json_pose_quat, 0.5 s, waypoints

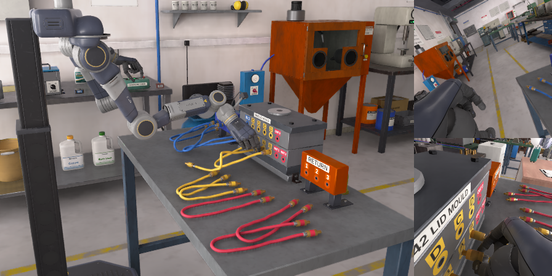R 653 -303 932, 51 0 -86, 0 -100 0, 5, tips 15 32 124, 16 59 126, 6 45 63, -10 43 56, -22 42 51. L 395 452 1106, 37 -20 -91, -93 -17 -34, 19, tips 15 -23 124, 15 -71 125, 6 -43 74, -10 -40 66, -21 -39 60. Base. Camera -115 -1568 1445, 39 87 -31, 91 -41 0
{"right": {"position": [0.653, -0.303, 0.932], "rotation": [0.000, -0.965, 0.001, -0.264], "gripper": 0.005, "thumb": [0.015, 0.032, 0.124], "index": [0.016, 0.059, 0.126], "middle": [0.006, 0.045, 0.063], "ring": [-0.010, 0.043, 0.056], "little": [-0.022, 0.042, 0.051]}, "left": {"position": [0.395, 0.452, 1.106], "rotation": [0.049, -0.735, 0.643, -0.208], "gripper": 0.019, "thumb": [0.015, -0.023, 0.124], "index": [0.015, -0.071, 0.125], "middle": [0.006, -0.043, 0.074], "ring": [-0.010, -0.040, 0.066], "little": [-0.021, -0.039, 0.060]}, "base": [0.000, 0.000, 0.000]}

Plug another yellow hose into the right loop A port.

{"right": {"position": [0.665, -0.295, 0.930], "rotation": [-0.014, -0.963, 0.045, -0.265], "gripper": 0.000, "thumb": [0.021, 0.068, 0.107], "index": [0.023, 0.023, 0.105], "little": [-0.021, 0.041, 0.051]}, "left": {"index": [0.015, -0.072, 0.125], "middle": [0.006, -0.044, 0.074]}}
